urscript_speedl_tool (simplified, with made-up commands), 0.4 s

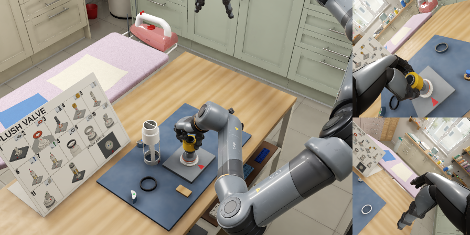R 127 638 1223, 0 100 0, -89 0 45, 96, tips 17 -13 122, 29 106 123, 6 107 125, -18 107 121. L 45 970 933, 1 100 -1, 69 -2 -73, 43, tips 17 -17 123, 26 -77 124, 6 -76 125, -14 -43 57. Base. Camera 1940, 0 68 74, 100 0 0

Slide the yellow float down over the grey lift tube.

right: speedl(in_tool([0.000, 0.000, 0.000, 0.00, 0.00, 0.00]), a=5)
right: rq_move(0)
right: set_thumb([0.000, 0.000, 0.000])
right: set_index([0.000, 0.000, 0.000])
right: set_middle([0.000, 0.000, 0.000])
right: set_ring([0.000, 0.000, 0.000])
left: speedl(in_tool([0.000, -0.002, 0.032, 0.00, 0.00, 0.00]), a=5)
left: rq_move(180)
left: set_thumb([0.002, -0.005, -0.001])
left: set_index([0.000, 0.004, 0.000])
left: set_middle([0.000, 0.001, 0.000])
left: set_ring([0.000, 0.000, 0.002])
set_base([0.000, 0.000, 0.000])
